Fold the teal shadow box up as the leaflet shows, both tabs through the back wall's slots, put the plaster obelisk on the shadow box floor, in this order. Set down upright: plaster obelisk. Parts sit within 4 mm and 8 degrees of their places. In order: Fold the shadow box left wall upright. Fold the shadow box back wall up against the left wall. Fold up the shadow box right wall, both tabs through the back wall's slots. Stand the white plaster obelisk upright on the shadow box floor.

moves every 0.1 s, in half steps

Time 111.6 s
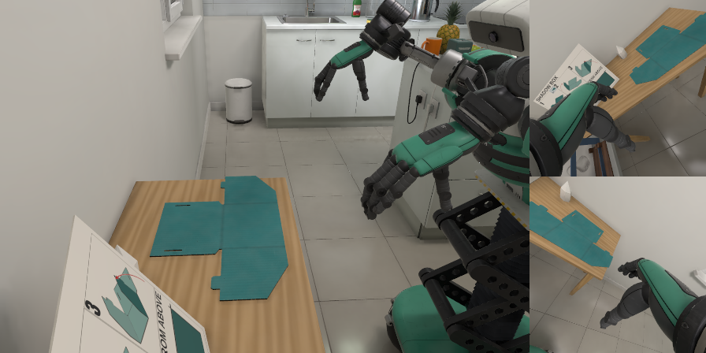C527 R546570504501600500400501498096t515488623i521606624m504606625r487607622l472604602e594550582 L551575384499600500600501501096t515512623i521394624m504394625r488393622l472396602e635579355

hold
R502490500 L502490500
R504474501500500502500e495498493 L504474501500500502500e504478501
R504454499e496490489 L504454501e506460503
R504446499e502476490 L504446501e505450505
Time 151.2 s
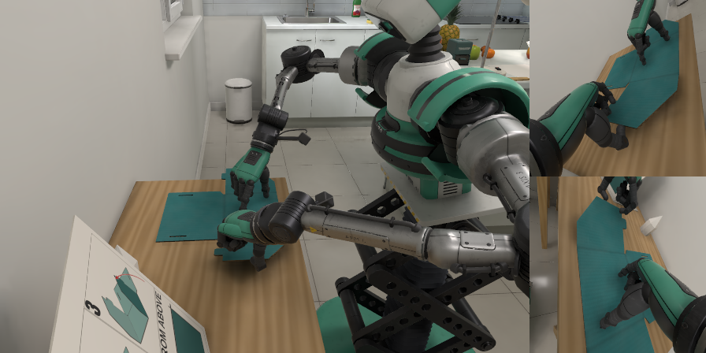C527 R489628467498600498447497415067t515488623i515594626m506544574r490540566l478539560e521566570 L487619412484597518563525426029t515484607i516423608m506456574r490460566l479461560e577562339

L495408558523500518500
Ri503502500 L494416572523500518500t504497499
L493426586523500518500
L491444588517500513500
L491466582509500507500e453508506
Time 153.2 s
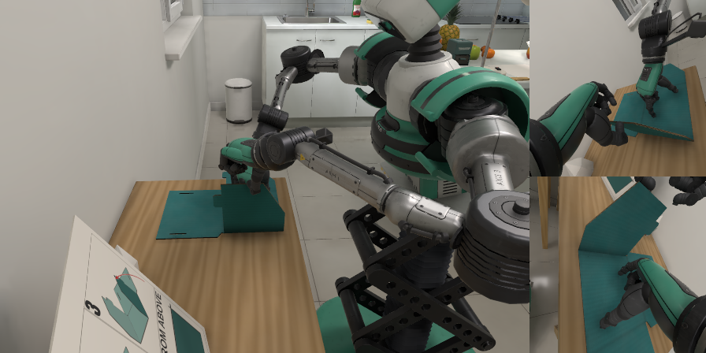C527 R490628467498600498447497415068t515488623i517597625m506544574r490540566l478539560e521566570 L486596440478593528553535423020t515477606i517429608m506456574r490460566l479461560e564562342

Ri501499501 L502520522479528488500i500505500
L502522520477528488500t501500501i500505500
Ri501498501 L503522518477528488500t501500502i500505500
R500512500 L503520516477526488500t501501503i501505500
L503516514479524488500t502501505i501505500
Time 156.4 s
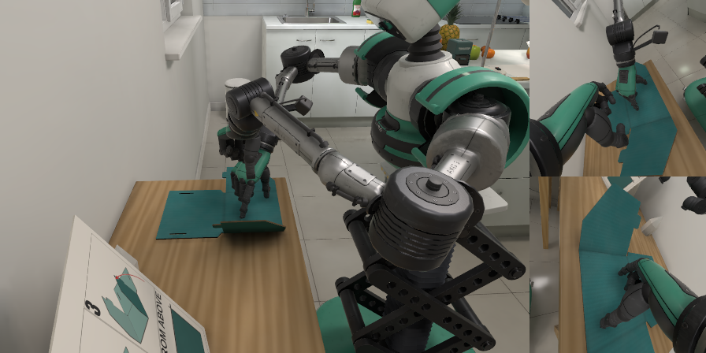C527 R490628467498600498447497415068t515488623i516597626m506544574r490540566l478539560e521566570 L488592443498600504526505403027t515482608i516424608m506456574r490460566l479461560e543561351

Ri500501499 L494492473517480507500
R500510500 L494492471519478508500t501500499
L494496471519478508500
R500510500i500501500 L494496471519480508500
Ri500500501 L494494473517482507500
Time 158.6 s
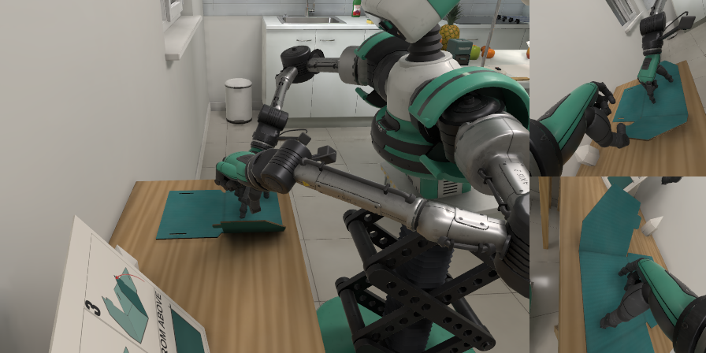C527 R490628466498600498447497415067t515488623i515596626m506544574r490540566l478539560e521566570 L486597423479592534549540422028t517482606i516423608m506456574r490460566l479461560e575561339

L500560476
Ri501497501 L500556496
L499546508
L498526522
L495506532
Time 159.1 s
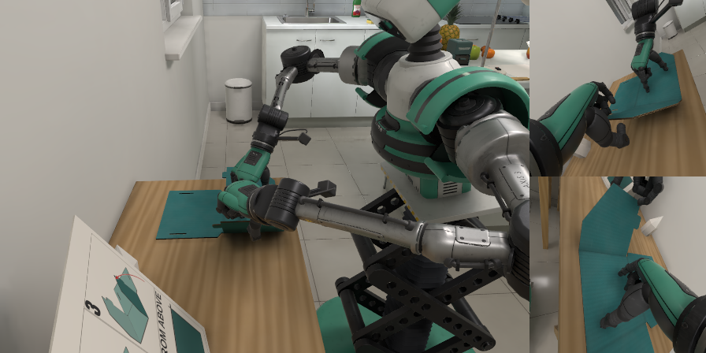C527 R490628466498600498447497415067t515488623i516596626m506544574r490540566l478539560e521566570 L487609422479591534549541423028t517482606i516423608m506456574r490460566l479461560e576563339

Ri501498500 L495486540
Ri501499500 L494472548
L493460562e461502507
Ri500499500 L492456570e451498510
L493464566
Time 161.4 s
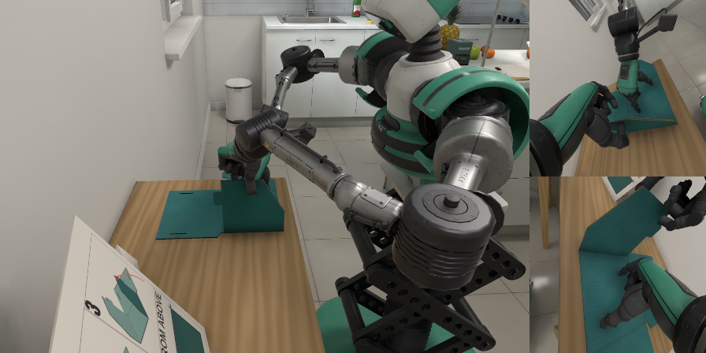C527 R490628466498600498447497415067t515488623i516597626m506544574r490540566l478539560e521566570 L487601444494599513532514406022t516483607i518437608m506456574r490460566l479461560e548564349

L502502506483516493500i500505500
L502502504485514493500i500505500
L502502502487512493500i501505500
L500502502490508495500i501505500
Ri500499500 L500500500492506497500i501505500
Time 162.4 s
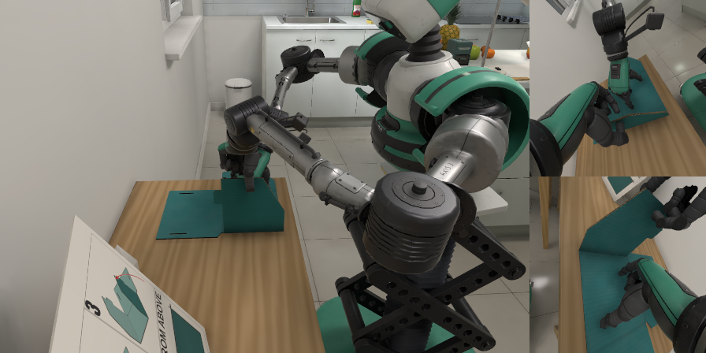C527 R490628466498600498447497415067t515488623i515597626m506544574r490540566l478539560e521566570 L488602445500600500522500402009t516477606i520450605m506456572r490460564l479461558e541563353

Ri501497501 Lm500500497r500500497
Lt502489497i502509497m500500497r500500497l501500497
Ri501498500 Lt502489497i502509498m500500497
L498502500i502509496m500500497r500500497
Ri501499500 Lt501490494i502510494m500500497r500500497l500500498
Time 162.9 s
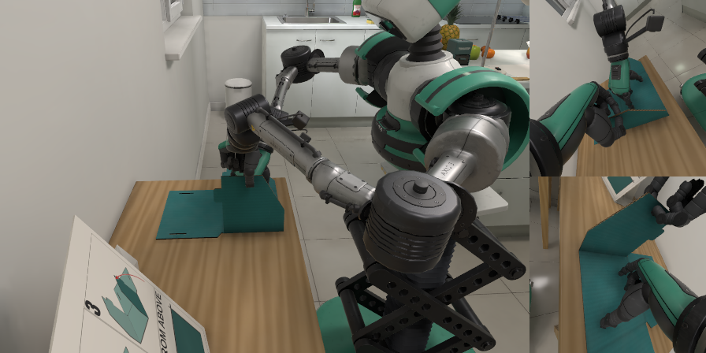C527 R490628466498600498447497415067t515488623i515597626m506544574r490540566l478539560e521566570 L488601445500600501522501402000t517468607i520454605m507456568r490460560l480461555e541563353

Lm500500497l500500498
Ri501498501 L498510498m500500497r500499497l500499498
Ri501497501 L496514498
L496516498m500499498l500499499
R498498500500500500500t500509502i500493502
R498488500502500496500t500514502i500491500 L496516498m500499498r499499499l500499499
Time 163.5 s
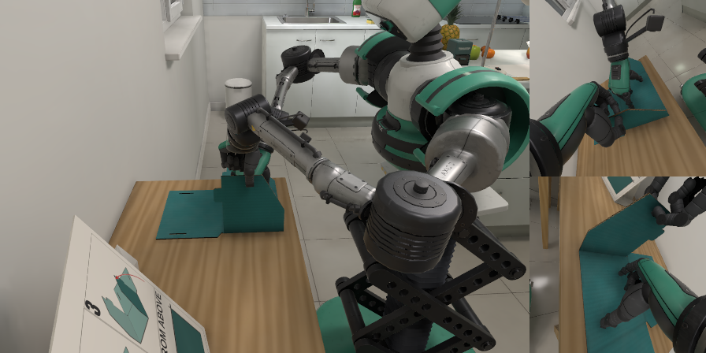C527 R490628467498600498447497415066t515489623i516596626m506544574r490540566l478539560e521566570 L488601445499600501522501402000t517467607i520453605m507455564r491459557l479460552e541563354

R496474500504500496500t500516499i499490495 L498518498
R490466501t500512494i500496494
R480466504t500511488i500496488 Lr500498499l500499499
R461480509504504496500t501511484i501492485
R441494511506508496500t500505490i501491487
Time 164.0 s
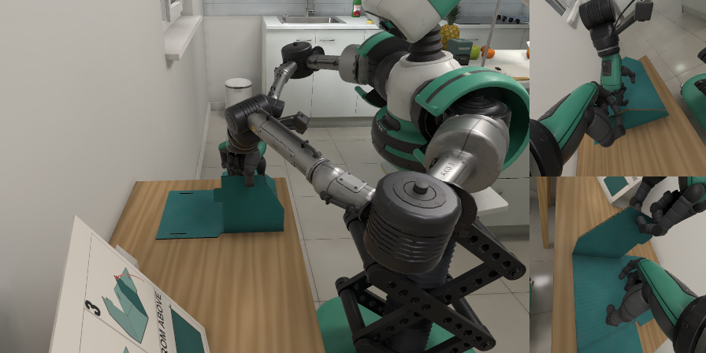C527 R486621468500600500446500416036t516512614i516582615m506544574r490540566l478539560e520563570 L488601445499600501522501402000t517467607i520452604m507455562r490457556l478458551e541563353

R421506514506512495500t500505493i500497493
R404510516506514495500t500504499i500498500e478494472
R394512520507514493500t501514496i501490497m500500497r500501498l501501498e475494466
R390512519508514495500t500501500i500498499m500499500r500501500l501500500e473496460
R390512519508516495500t500498499i500501499e473502456
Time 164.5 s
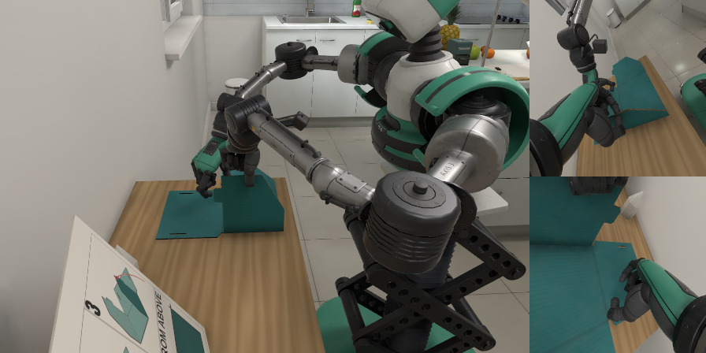C527 R463623472506600505438508422019t516523606i517571606m506544573r490540565l479539559e515562562 L488601445499600501522501402000t517467607i520452604m507455562r490457556l478458550e541563354

R392512519508516495500m500500502r500500501e472504452
R396512520506514495500e472506448
R404512516506512496500 L496518498
R423510512506510498500
R445512510504508498500
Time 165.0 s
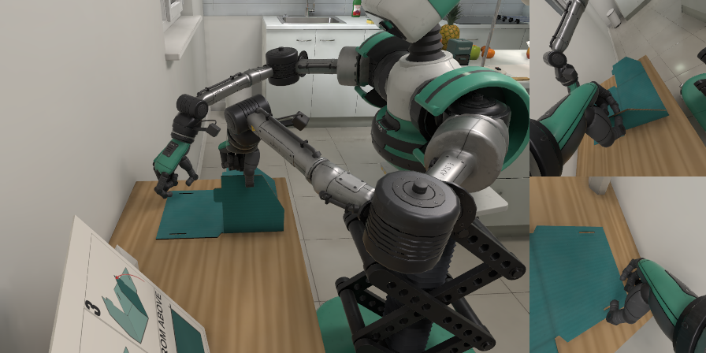C527 R440626477511599510430515431028t516517606i516576607m506544575r490540566l479539560e508563549 L488601445499600501522501402000t517467607i520452604m507455562r490457556l478458550e541563354

R467520505
R482528503
R492532501
R496530500
R498522500
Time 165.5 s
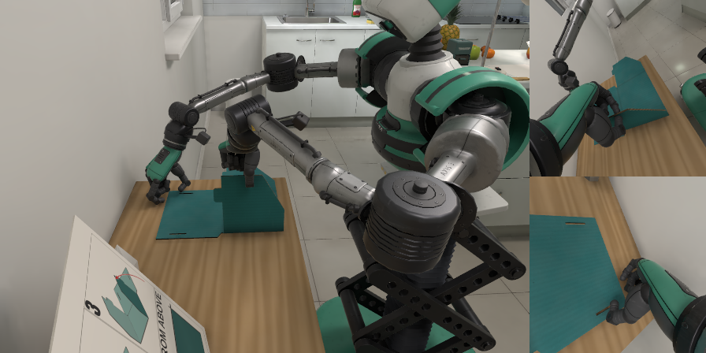C527 R435631478512599511428516432028t516517606i516576607m506544575r490540566l479539560e507567545 L488601445499600501522501402000t517467607i520452604m507455562r490457556l478458550e541563354

hold
Ri500502502
hold
hold
R506506498i499503502
R514504497502502498500
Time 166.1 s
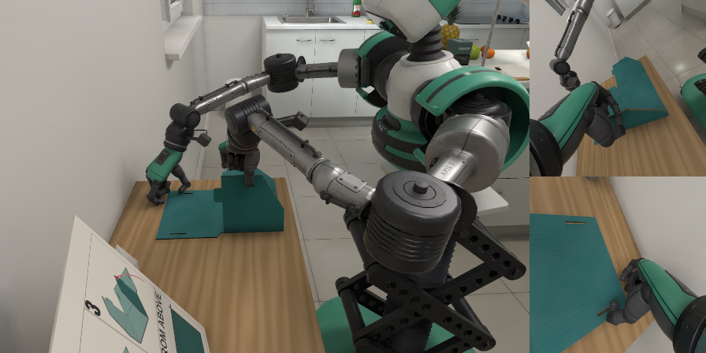C527 R436631477511599510428515432028t516517606i516576607m506544575r490540566l479539560e507567546 L488601445499600501522501402000t517467607i520452604m507455562r490457556l478458550e540563354

R514506497i499503502
R510506499500500500500
R506500498500500500500
R506490498
R506472496504500494500i500499500e496478498
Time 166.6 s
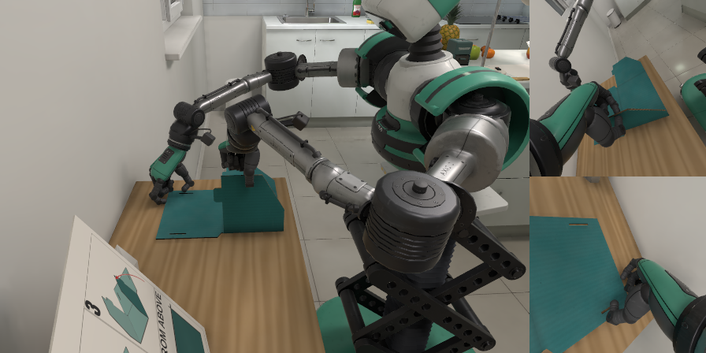C527 R438630477511599510427515433030t516517606i515580609m506544575r490540566l479539560e508566548 L488601445499600501521501402000t517467607i520452604m507455562r490457556l478458550e540563354

R508452497509498491500e493466489
R516430497513498485500i501496498 L498518498
R528416498518500481500i501495498
R544408498520500480500i501493498
R558410497520498478500i501493498
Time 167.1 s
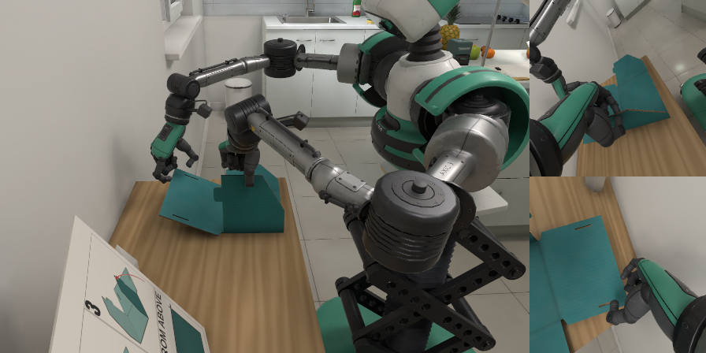C527 R444611478523595522430532437029t516517606i516579608m506544575r490540566l479539560e506556545 L488601445499600500521501402000t517467607i520452604m507455562r490457556l478458550e540563354

R568422497520498478500i501493498
R572436500518498479500e502458498
R570454500513498485500e507466511
R564472503i500498501e512478525
R550486504i500499501
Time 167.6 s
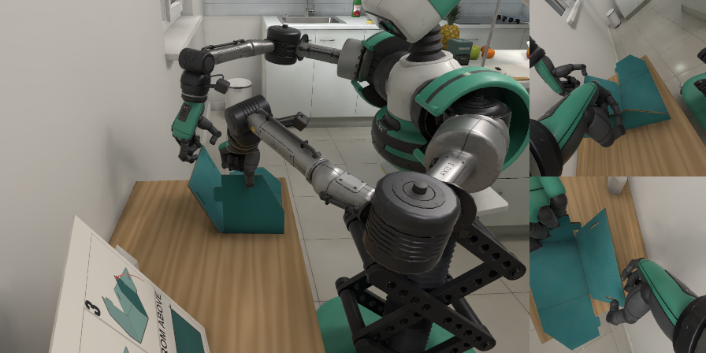C527 R461598479533589532435546440027t516517606i517574607m506544575r490540566l479539560e508548547 L488601445499600501521501402000t517467607i520452605m507455562r490457556l478458550e540563354

R534490505500500498500i500500501
R516496501i500500501
hold
Ri500500501 L496518498
hold
Ri500501500
R504504504496502504500 L496518494
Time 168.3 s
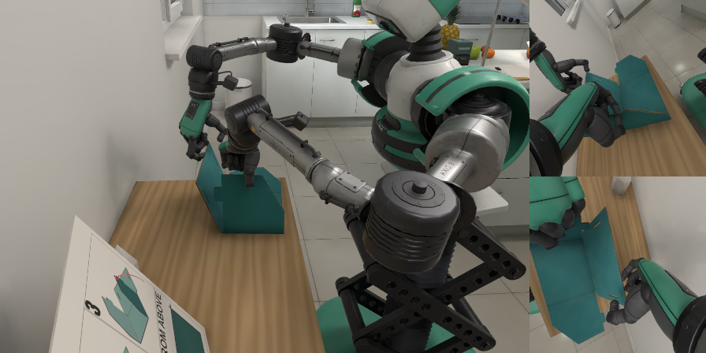C527 R465597479534589531435546440028t516517606i516575608m506544575r490540566l479539560e509547550 L488601445499600501521501402000t517467607i520452605m507455562r490457556l478458550e540563354

R515504515489510511500 L497518488
R522502524487512513500 L497518486
R522498526
R516496525498502502500
R512496525
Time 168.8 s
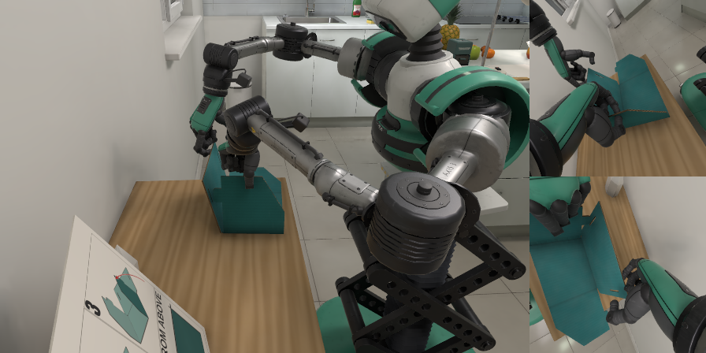C527 R469597484529593524428537441028t516517606i516577608m506544575r490540566l479539560e514548560 L488601444499600501521501402000t517467606i520452605m507455562r490457556l478458550e541563353

R508498521
hold
R500500504i500498499 L498518500
L498518500
L498518502
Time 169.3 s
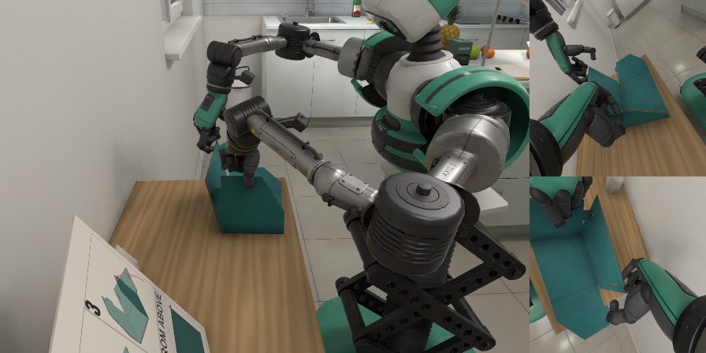C527 R470597486529593524428538441029t516517606i516577608m506544575r490540566l479539560e515548563 L488601444499600501521501402000t517467606i520452605m507455562r490457556l478458550e541563353

L498518502
R502500500
R504500500
R504500500i500497500
R504500500
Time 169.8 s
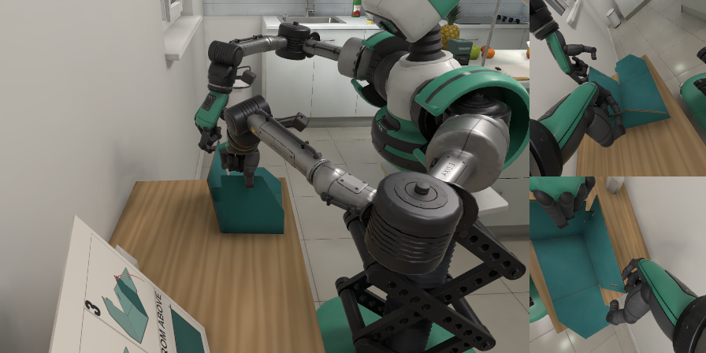C527 R471596487529593524428538441028t516517606i516577607m506544575r490540566l479539560e516548563 L488601444499600501521501402000t517466606i520452605m507455562r490457556l478458550e541563353

R504500500
hold
hold
R498500500i500499499
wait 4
R496502500i500499500
Ri500500501
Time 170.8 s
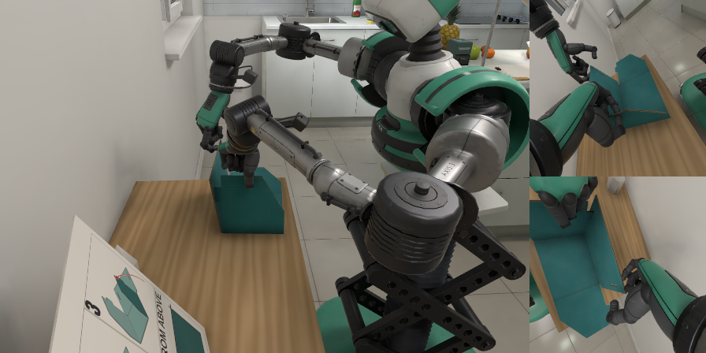C527 R472596487529593524428538441028t516517606i516576607m506544575r490540566l479539560e516548563 L488601444499600501521501402000t517466606i520452605m507455562r490457556l478458550e541563353

hold
hold
R506500500496500506500
R512500501489500513500
R514504501485500517500i500500499
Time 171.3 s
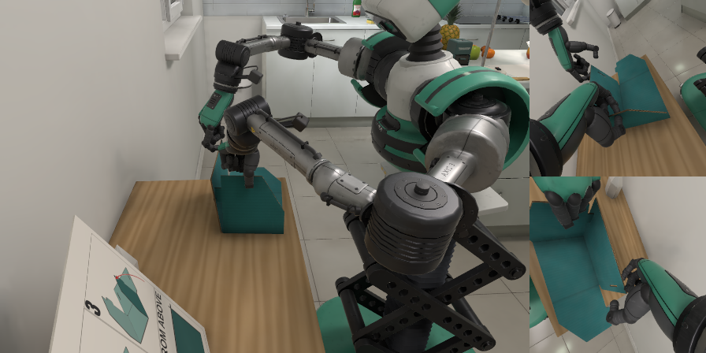C527 R473596487524595519426531440028t516517606i516577608m506544575r490540566l479539560e518548566 L488601444499600501521501402000t517466606i520452605m507455562r490457556l478458550e541563353

R512508501485500517500 L498518498
R508512501489500513500
R504514500i500499500
R500518498498500502500e505500506
R500518498
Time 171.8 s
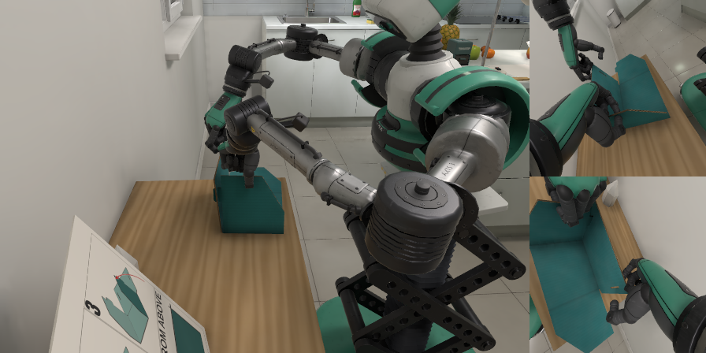C527 R474599486516598513424520438028t516517606i516576607m506543573r490540566l479539560e522550572 L488601444499600501521501402000t517466606i520452605m507455562r490457556l478458550e541563353

Rm500500501
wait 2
Ri500501500m500501504 L498514498t502494497i502509495
L498508498t501498499i501504499
Rm500501505 L498502498t500501500i500500501
L498498498t500502500i500499501
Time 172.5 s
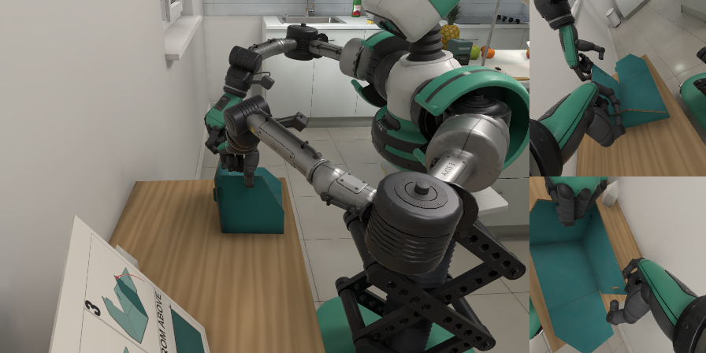C527 R474599486515598512424520438028t516517606i516577607m506543572r490540566l479539560e522550572 L488601444500600500521500402000t517466606i522452606m507455562r490457556l478458550e541563353

Rm500501506 Lt500503501i499498500
L500492500500500500500t500503501i499497500
Rm500502506 L500478500t500506501i499493500m500501502r500501501l500501501
L498462500t499509499i497484501m500501506r500501502l500501503
L494462502500498500500t499510499i497482501r500502506l500501503
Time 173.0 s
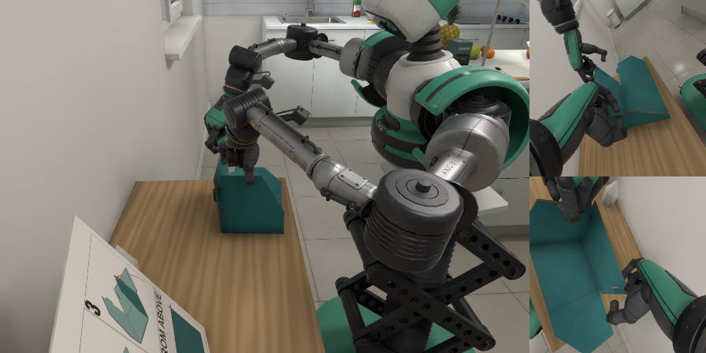C527 R474599486515598512424520438028t516517606i516577607m507543573r490540566l479539560e523550572 L488597444500600500522500402009t517474607i519444606m507456565r490458557l478459551e541562353

Rm499502506 L492472503500496498500t500507500i498486501m500500506r500501504l501502506
L490484503500486498500t501502500m500500506l500501504
L490494503498474498500t501498500r500502503l500500502
L488498503498464498500t501497499m500500504r500502503l500500502
L488498503498460496500r500501503
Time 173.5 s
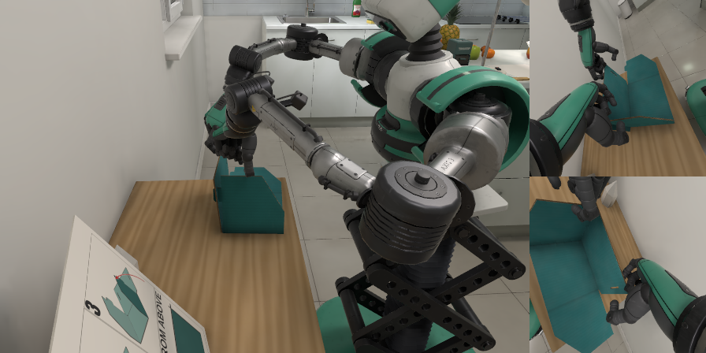C527 R474599486515598512424519438028t516517606i516577607m506543574r490540566l479539560e523550572 L486593445501600500537499407020t517478607i517430607m507456573r490461563l478460557e540559354

Rm500503505 L486498505498460496500t500499500r500500502e496484502
L483500507496460496500l501500502
L481500507496460498500r500499502
L482500505498460498500
L484500505498460496500
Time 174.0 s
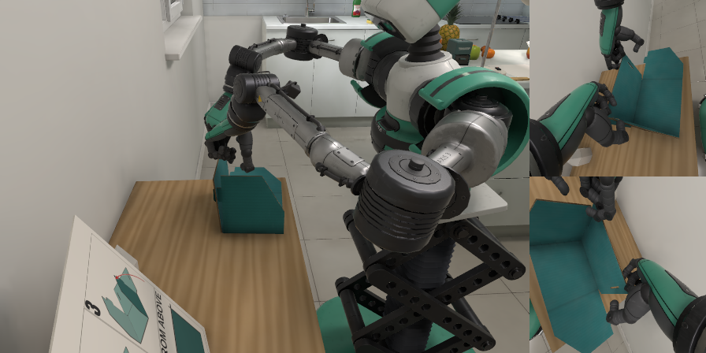C527 R474599486515598512424519438028t516517606i516577607m506544574r490540566l479539560e523550572 L482593446505600499566496425019t517477607i517430607m507456574r490460566l479461559e538556355

Ri500499500 L484500505498460496500
L481500507496460496500
Rm500501505 L483500507496460498500
L484500505496458498500
L484500505498458498500e480484520
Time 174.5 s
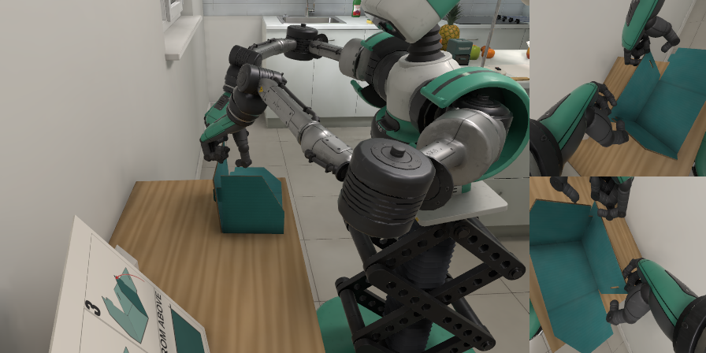C527 R474599486515598512424519438028t516517606i516577607m507544574r490540566l479539560e522550572 L479593447509600499588492453019t517477607i517430607m507456574r490460566l479461560e533554360

Rm499501505 L482500505498460496500
L481500507498460496500
L483500507496460496500
L483500507496460498500
L486500505496460498500
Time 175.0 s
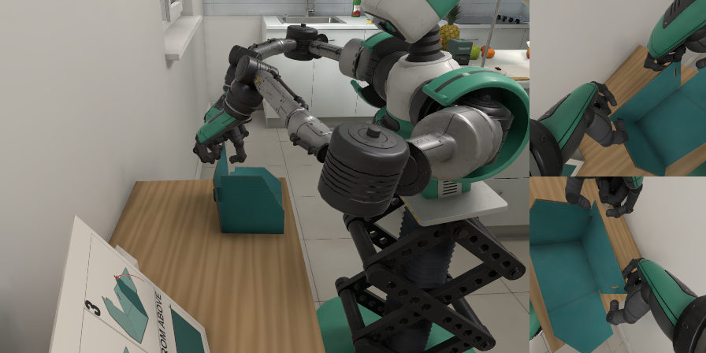C527 R474599486515598512424519438028t516517606i516577607m506543574r490540566l479539560e522550572 L475592449512599501598488487019t517477607i517430607m507456574r490460566l479461560e527551366

L488502503498462496500
L492502501498466496500
L492506501498472498500e486490523
Ri500499501 L492516503498484500500
L492528503
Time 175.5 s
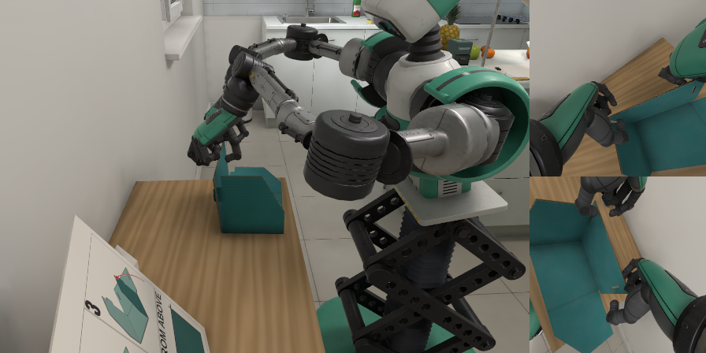C527 R474599486515598512424519438028t516517606i516577608m506543574r490540566l479539560e523550572 L472594450513599503598486513019t517477607i517430607m507456574r490460566l479461560e523550372

L494538502
Ri500499500 L496538500500500500500
L498526500
Ri500499499
hold
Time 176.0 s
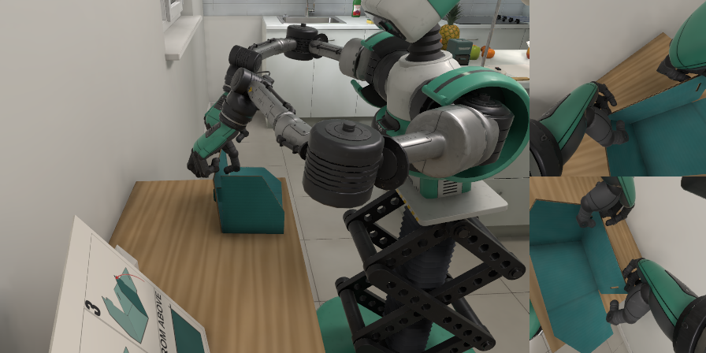C527 R474599486515598512424519438027t516517606i516576608m506543574r490540566l479539560e523550572 L472601450514599503598486513019t517477607i517430607m507456574r490460566l479461560e523553372

Rm500502504
Ri500500499 Lm499501500
Lt500495500i500505500
Rm500502505
Li500505500
Lt500498500i500505500
Lt500498500i500505500m500499500
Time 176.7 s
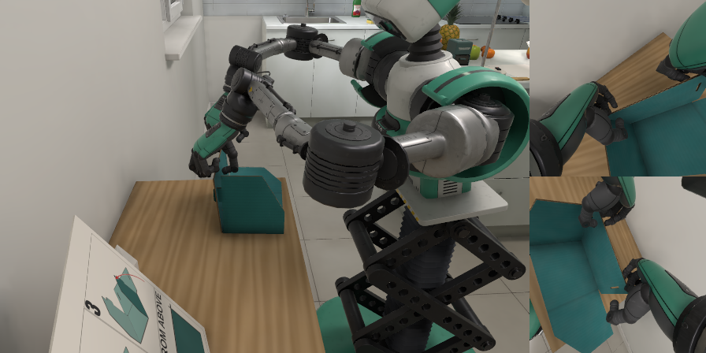C527 R474599486515598512424519438028t516517606i516576607m506543574r490540566l479539560e522550572 L472601450514599503598486513011t517472607i517435608m506457574r490460566l479461560e523553372

Rm500501505 Li500505500
Lt500497500i500505500
Ri500500501 Lt500497500i500505500
Lt501496500i501505500
Li501505500
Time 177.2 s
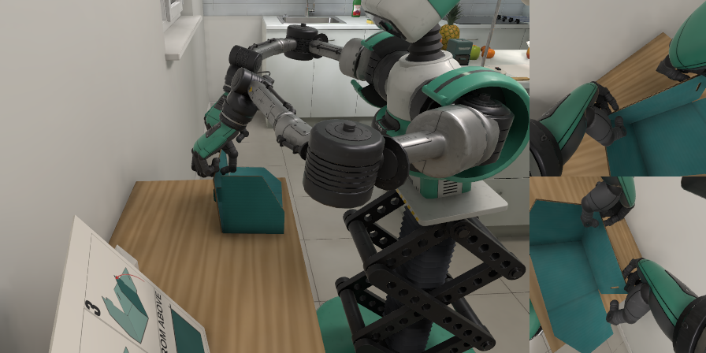C527 R474599486515598512424519438028t516517606i516577608m507543574r490540566l479539560e522550572 L472601450514599503598486513004t517468607i518442608m506456574r490460566l479461560e523553372

Ri500499500 Lt500496500i501505500
Li501505500
Lt499497499i500504499
L500502500t500497499i500501499
L502508500t500497500
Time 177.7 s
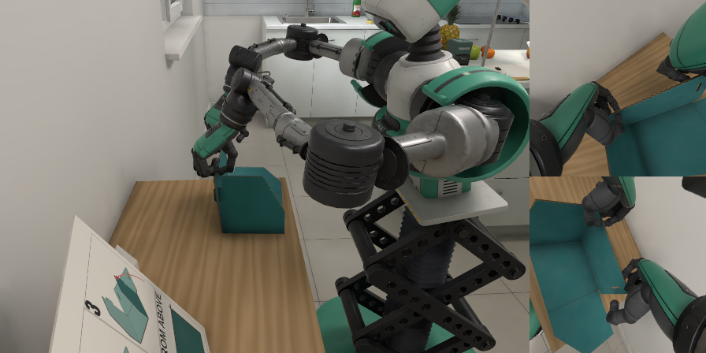C527 R474599486515598512424519438028t516517606i516576608m507543574r490540566l479539560e522550572 L471601450514599503598486513000t517463606i519447608m506456574r490460566l479461560e523553372

Rm499502505 L502512500t500502500i500501499
L502518500t501497498i501506497r500500499l500500499
Ri500500499 L502518500t502492495i502510495m500500498r500500497l500500497
Lt502487493i502512493m500500497
Lm500500497r500500497
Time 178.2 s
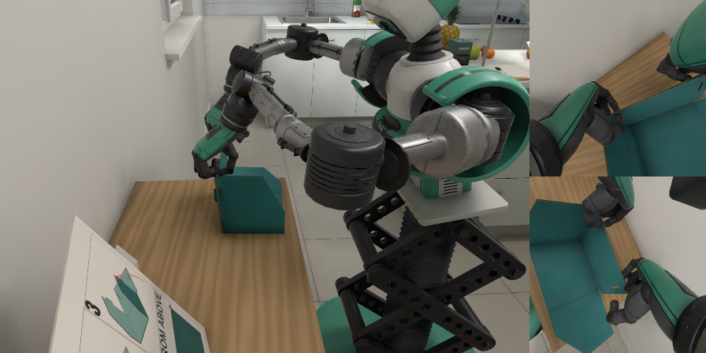C527 R475599486515598512424519438028t516517606i516576607m506543574r490540566l479539560e523550572 L472602450513599503598487513000t518463606i519449607m506456570r490460564l479461557e523554372

L504516500m500500497r500500497l501499498
Lm500500497l501499498
L502516500m500500497r500500497l501499498
L502516500m500500497r500500497l500500498
Ri500500501
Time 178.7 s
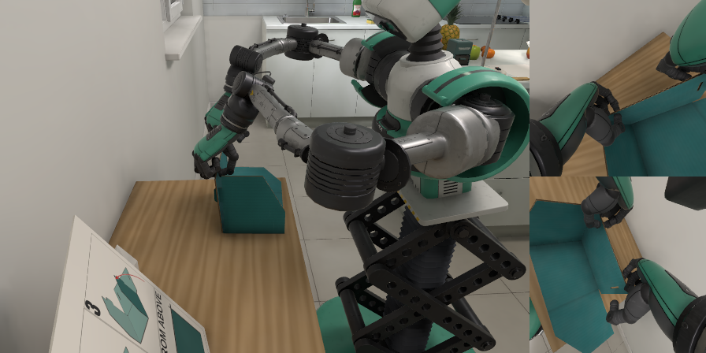C527 R475599486515598512424519438028t516517606i516576607m506543574r490540566l479539560e523550572 L472602450513599503598487513000t518463605i520448606m506456565r490460560l479460554e523554372

L502518500m500499498r500499497l500500498
hold
hold
Rm500502504 Lr499499499l500499499
hold
hold
Li501511495r500498499l500499499
L502518500
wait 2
Rm500501505
hold
Ri500500499
hold
R500510502
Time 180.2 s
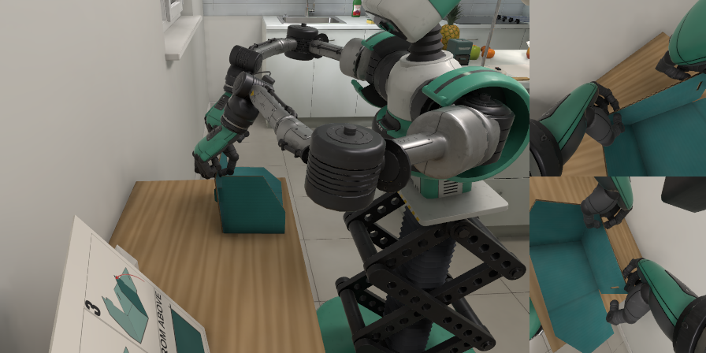C527 R475599486515598512424519438028t516517606i516577607m506543574r490540566l479539560e522550572 L472602450512599503598487513000t517462604i520448607m506455563r490457556l478458551e523554372

R500492502
R500472502
R498458506500498500500i500499500
R501458512496494502500i500498500m500500497 L504516500
R503470516492486505500m500499496
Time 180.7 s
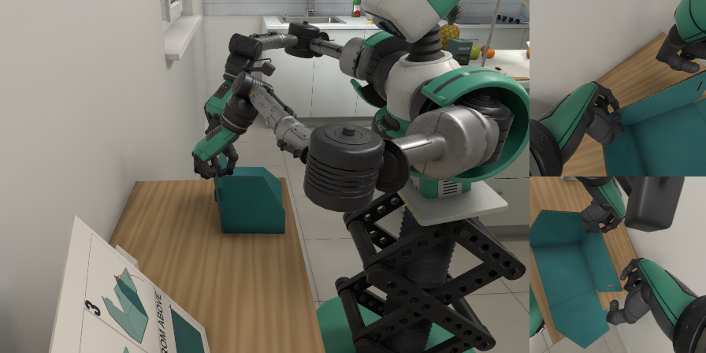C527 R475591488514598512425518436028t516517606i516577607m506544577r490540566l479539560e523548573 L472602450512599503598487513000t517462604i520448607m506455563r490457556l478458551e523554372

R505484518487478509500
R504492522483472511500 L504518500
R506498529479468512500
R506500531479468512500
R507504533479468512500 Lt503489495i502512493
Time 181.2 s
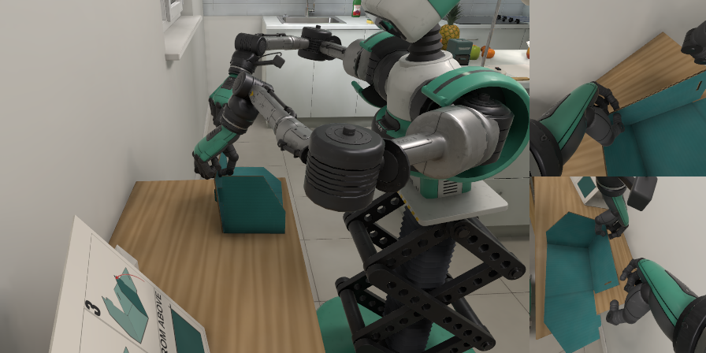C527 R476589494501600498443500418028t516517606i516576607m506543575r490540566l479539560e534553582 L472602450512599503598487513000t517462604i520448608m506455563r490457556l478458551e523554372

R507506533479468512500
R509514537479468512500
R511526541477466510500
R512542545477466506500
R514560551476466504500 L504518498
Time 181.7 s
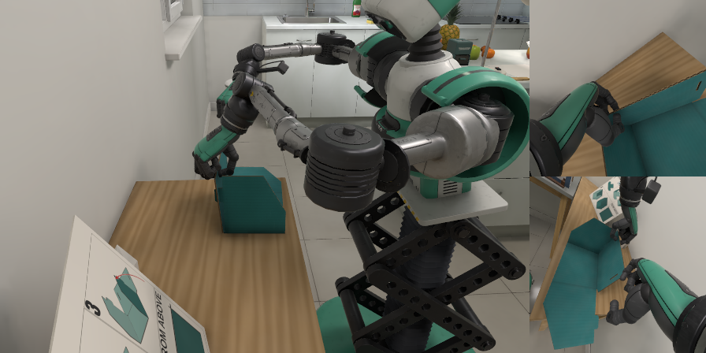C527 R478595503495598479468479408028t516517606i516576607m506543575r490540566l479539560e548558590 L472602450512599503598487513000t517462604i519448608m506455563r490457556l478458551e523554372

R516572555476464502500
R515580559476464502500
R515580557476464502500
R516578555478466504500
R514572551478470504500
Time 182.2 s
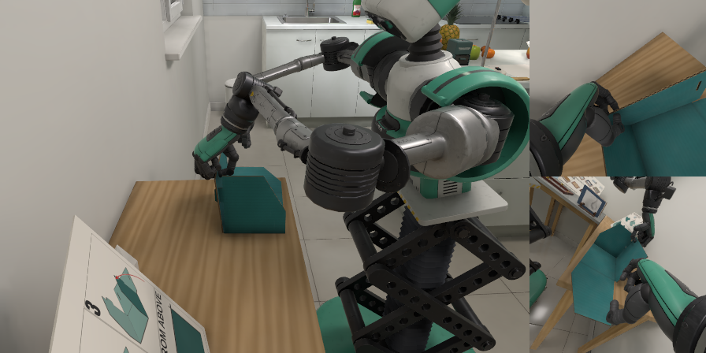C527 R482615517500591460497460409028t516517606i516576607m506543575r490540566l479539560e553562592 L472603450512599503598487513000t517462604i519448608m506455563r490457556l478458551e523554372

R511560541482476503500
R506544529488482501500e481510492
R503524516496488500500
hold
hold
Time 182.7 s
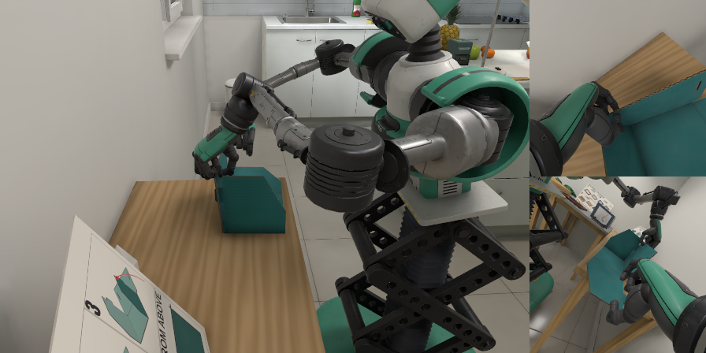C527 R484622523504588453507453412028t516517606i516576607m506543575r490540566l479539560e550565591 L472603450512599503598487513000t517463604i519448608m506455563r490457556l478458551e523554372

R500500498500500500500
hold
hold
R494518498
R493538493 Lt504489497i503512492
R491552491498500500500
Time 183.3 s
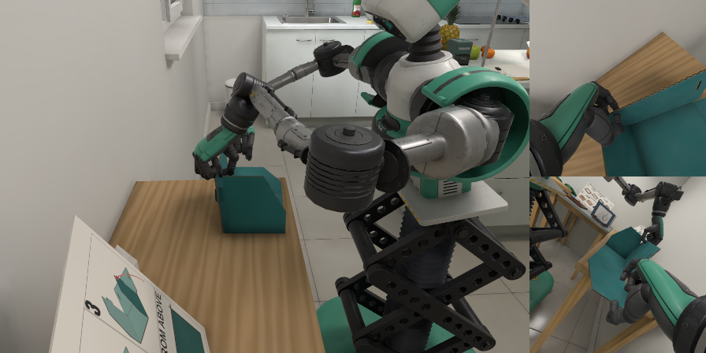C527 R483627522504588453507453412028t516517606i516576607m506543575r490540566l479539560e549566590 L472603450512599503598487513000t517463604i519448607m506455563r490457556l478458551e523554372

R491552487
R491542481498500500500
R494528471
R497514466
R499500466
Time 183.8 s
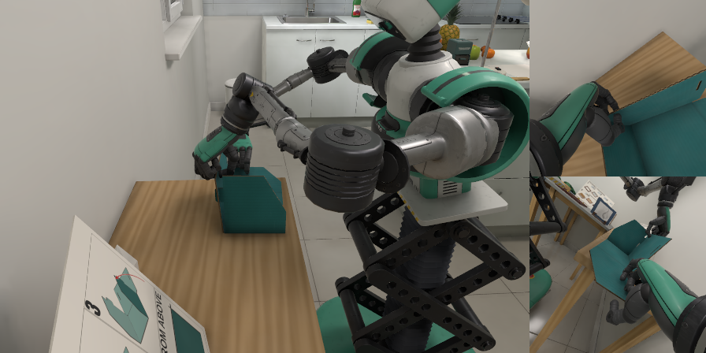C527 R481635515504588452507452413028t516517606i516576607m506543575r490540566l479539560e544570587 L472603450513599503598487513000t517463604i519448607m506455563r490457556l478458551e523554372

R500484474
R499470486
R499448492502500500500
R497430490504500500500
R498416478506500500500 L500516500
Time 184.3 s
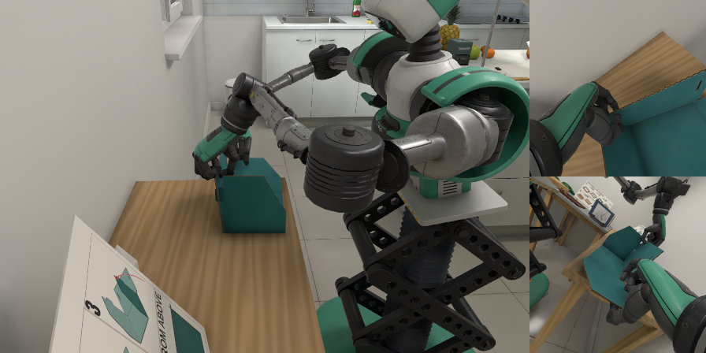C527 R481623512504588453507453412028t516517607i516576607m506543575r490540566l479539560e545568588 L472603450513599503598487513000t517463604i519448607m506455563r490457556l478458551e523554372

R499410466506500500500e500468504 L498516500
R498412450506500500500e492472499 L498516500
R497418440506500500500 L498516500
R500432428506500500500 L498516500
R498442424506500500500 L498516500
